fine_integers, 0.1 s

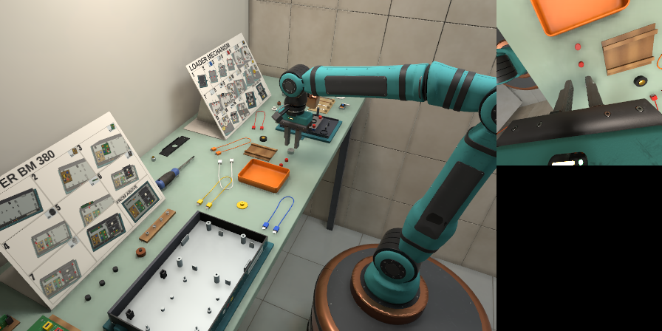R 467 132 918, 0 -1 -100, 93 36 0, 24. Base. Camera -303 898 1613, 64 -49 -59, -60 -80 0
46740,13191,91831,17696,25890,-147,2411,0,0,0

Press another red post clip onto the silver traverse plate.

46881,15058,90614,17732,25967,-17,2412,2,2,1
